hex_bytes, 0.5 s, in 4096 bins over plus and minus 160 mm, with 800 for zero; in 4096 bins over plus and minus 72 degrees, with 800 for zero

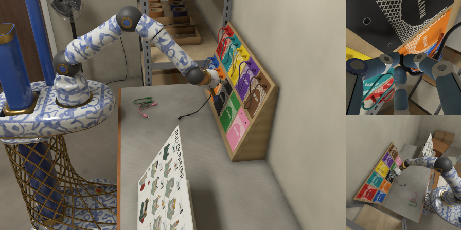R 200 782 1384, 46 52 72, -87 14 47, 9, tips 0 -14 146, 7 5 146, -14 3 148. Base. Camera 963, 0 57 82, 100 1 0

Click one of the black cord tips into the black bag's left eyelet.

800800800800800800FFF800800800800800800800800800800800800
